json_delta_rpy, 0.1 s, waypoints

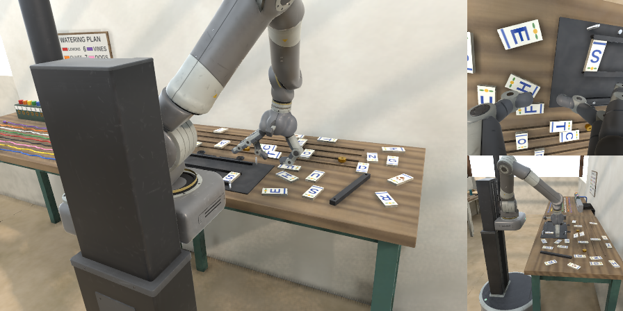R 461 -93 920, 3 17 -98, -3 99 17, 40, tips 0 -33 158, 30 125 157, 0 30 160, -30 125 157. Base. Camera -522 -505 1382, 80 46 -38, 47 -88 -6

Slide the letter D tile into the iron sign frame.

{"arm": {"position": {"x": 72.7, "y": -123.7, "z": -0.3}, "rotation": {"roll": -2.9, "pitch": -2.6, "yaw": 1.2}, "grip": 0.27, "thumb": {"thumb_x": 0.0, "thumb_y": -0.6, "thumb_z": -0.3}, "index": {"index_x": 0.0, "index_y": 0.2, "index_z": -0.2}, "middle": {"middle_x": 0.0, "middle_y": 0.7, "middle_z": -0.1}, "ring": {"ring_x": 0.0, "ring_y": 0.2, "ring_z": -0.2}}}
